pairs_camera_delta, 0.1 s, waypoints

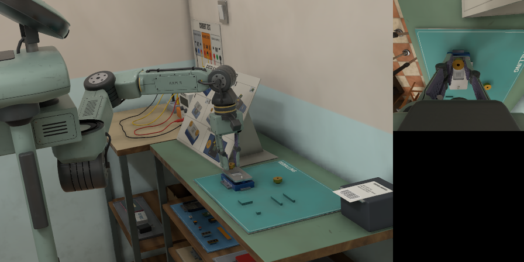R 99 88 1765, 11 96 27, 94 -19 28, 24. Camera 638, -11 -96 -27

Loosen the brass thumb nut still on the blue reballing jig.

position x=-1 y=+0 z=+1 rotation rx=-2.8 ry=-24.9 rz=-7.1 grip=-4
